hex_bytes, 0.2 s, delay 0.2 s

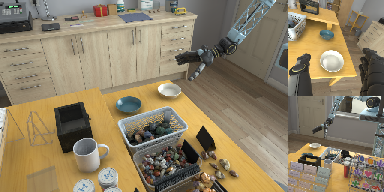R 250 590 1132, -88 45 -16, -27 -19 94, 152, tips 0 -92 176, 30 90 178, 0 90 178, -30 90 178. Camera 767, 0 57 82, 100 0 0

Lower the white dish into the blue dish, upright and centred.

76F7C89918096B083D000800800800800800800800800800800800800
